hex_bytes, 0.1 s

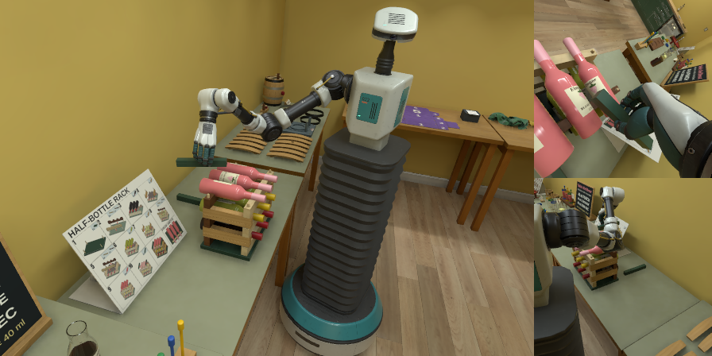R -173 579 1152, -11 99 8, 11 9 -99, 19, tips 15 30 124, 21 64 125, 4 63 125, -12 60 122, -28 61 109. Base. Camera 902, 4 48 87, 100 -7 0

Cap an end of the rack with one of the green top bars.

8818DA8068147EE856F69800800800800800800800800800800800800800800800800800800
